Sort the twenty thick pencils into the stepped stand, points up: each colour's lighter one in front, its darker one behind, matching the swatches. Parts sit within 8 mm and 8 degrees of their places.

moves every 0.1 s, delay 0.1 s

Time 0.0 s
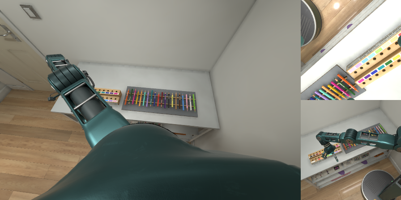C560 R399652331500600500479500598148t500416653i573542653m427542653e440574304 E488560

hold
R497501495500500499500t500506500i495497500m505497500
R492502487500500498500t500512500i490494500m510494500
R485504472499499495500t500511500i490494500m510494500
R477506456499498493500t500509500i491495500m509495500
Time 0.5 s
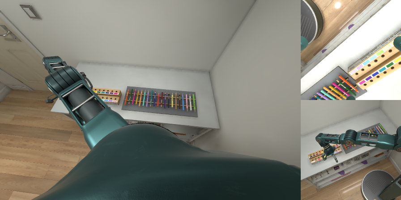C560 R395653325504600499479501598131t500426653i564537653m436537653e436576300 E488560

R473508444500498492500t500506500i491495500m509495500
R471508438500498493500t500505500i491495500m509495500
R473507436501498494500t500505500i491495500m509495500
R476507435502498495500t500507500i491495500m509495500
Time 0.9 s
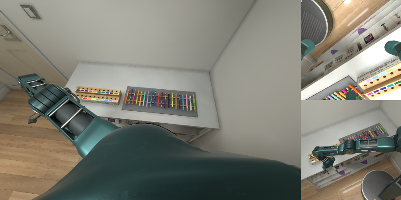C560 R384656299515599500476503597110t500434653i554531653m446531653e426580285 E488560

R477505436502499497500t500508500i491495500m510495500
R477505435503499498500t500508500i490494500m510494500
R483503452t500508500i490494500m510494500
R493502479t500508500i490494500m510494500
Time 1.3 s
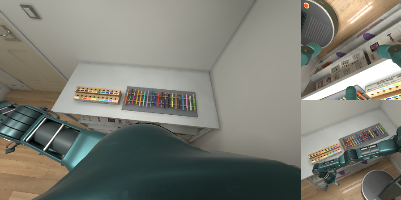C560 R375658273519598505474500597087t500443653i542524653m458524653e419579268 E488560

R499501497t500508500i490494500m510494500
Rt500508500i489494500m511494500
Rt500511500i489494500m511494500
Rt500512500i489493500m511493500
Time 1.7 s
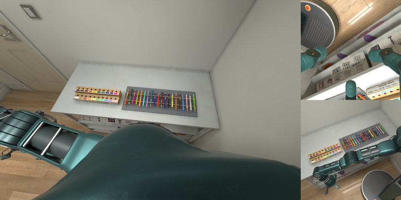C560 R374659271519598504475501597061t500454653i530517653m470517653e418579267 E488560

Rt500513500i489493500m511493500
Rt500513499i488493499m512493499
Rt500513499i490494499m507496499
Rt500513500i495497500m505497500
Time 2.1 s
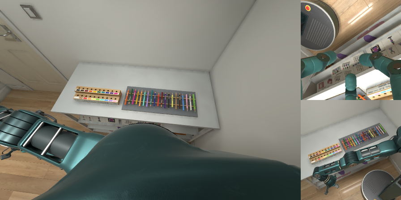C560 R375659272519598504474500597030t500470652i517510653m483510652e419579268 E488560

Rt500512500i497498500m504498500
Rt500504500i497498499m503498499
Rt500509495i485491492m515491492
Rt500503500i499500500m501500500
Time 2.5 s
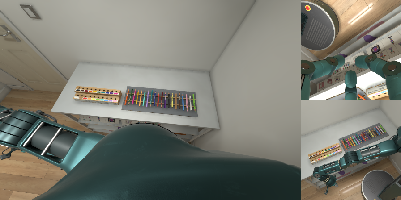C560 R375659272518598504474501597018t500480652i513508652m486508652e419579268 E488560

R500500499t500507498i494496497m506496497
R497500496501500501500t500512495i488493492m512493492
R493501489502500501500t500499501i505503502m496503502
R489502482503500502500t500496503
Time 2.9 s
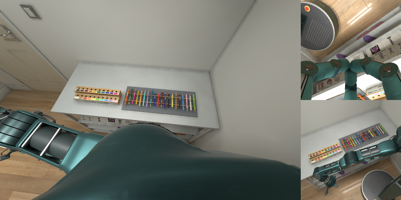C560 R373659269518598506474499597000t500490649i506504649m493504649e418580266 E488560

R485503475503500503500t500494504e499517481
R483502467504500503500e501525476
R485503461504500504500e501527472
R486501456504501505500e502526471
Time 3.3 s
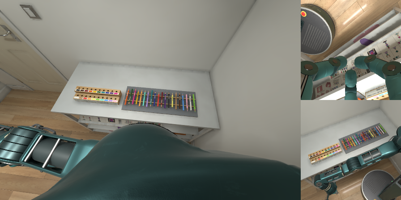C560 R366660256513599511475492596015t500484653i514508652m487508652e418589256 E488560

R489500451503501505500e505526469
R493500448502501505500
R497499447501501506500
R502498449501501506500
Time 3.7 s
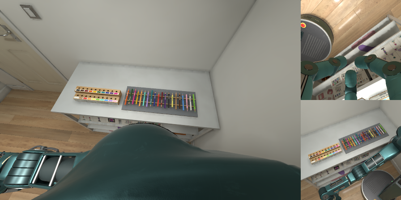C560 R363660233505599515477487596015t500484653i514508652m487508652e422600242 E488560

R507497452500500505500
R510497456499500504500
R511497463499501503500
R510497470499501503500
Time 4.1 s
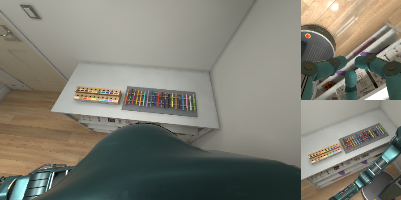C560 R366659214499599515479485597015t500484653i514508652m487508652e427609232 E488560

R508498478499500502500
R505499487
hold
R501500500
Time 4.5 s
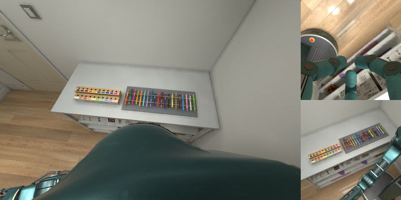C560 R368658207497599514479486597015t500484653i514508652m487508652e430612229 E488560

hold
R500500500
hold
B500500498
